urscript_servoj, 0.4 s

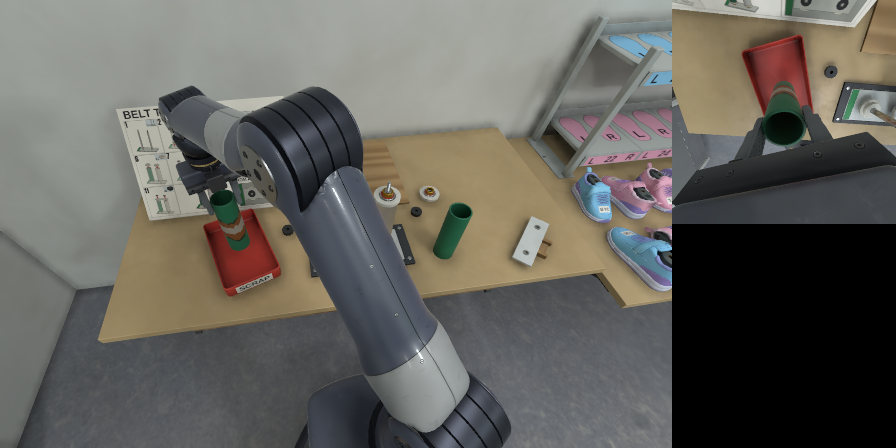R joints -34 48 55 -1 77 12, 535 318 196, 0 -1 -100, 38 -93 1, 52. Torso joints 469. Base. Head -8 51. Camera 17 144 729, 62 -9 -78, -14 -99 0
servoj([-0.5933, 0.8421, 0.9674, -0.0109, 1.3355, 0.2085])
rq_move(134)
set_torso([0.469])
set_base([0.000, 0.000, 0.0000])
set_head([-0.1399, 0.8901])

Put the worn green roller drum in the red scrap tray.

servoj([-0.5935, 0.8849, 1.0078, -0.0112, 1.2524, 0.2097])
rq_move(163)
set_head([-0.1417, 0.8889])
